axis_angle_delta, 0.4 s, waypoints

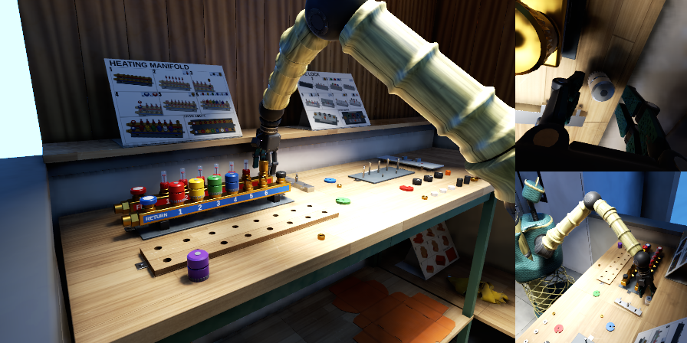R 596 -832 953, 11 -27 -96, 60 -75 28, 59. Base. Camera 555 282 1218, 6 -97 -25, -100 -6 0

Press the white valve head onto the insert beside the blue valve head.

position: 0.3 -0.8 -2.7
base: 0.0 0.0 0.0
